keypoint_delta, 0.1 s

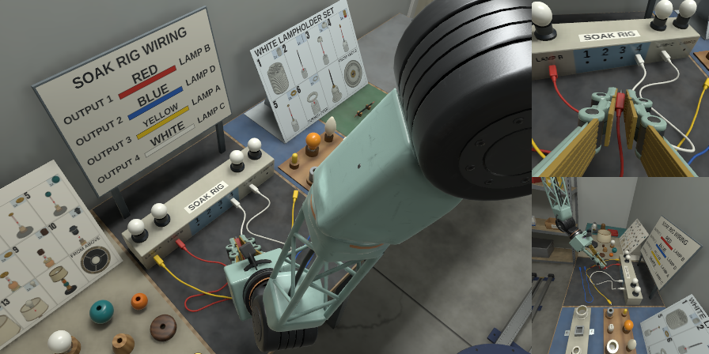R -63 854 486, -26 62 74, 94 -2 35, 12. Base. Camera 944, 0 78 63, 100 0 0

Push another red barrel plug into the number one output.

R485510532473499480447501480 B500500500
